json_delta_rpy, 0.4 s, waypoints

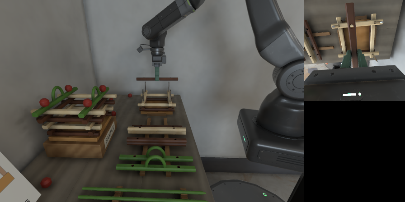R 575 -159 182, 0 1 -100, 30 -96 -1, 17. Base. Camera 331 597 397, 31 -86 -40, -94 -34 -1

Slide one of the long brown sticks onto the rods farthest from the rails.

{"arm": {"position": {"x": 23.8, "y": -77.6, "z": -14.5}, "rotation": {"roll": -0.2, "pitch": -0.4, "yaw": -0.5}, "grip": 0.08}, "base": {"forward": 0.1, "left": 0.0, "turn_left": 0.0}}
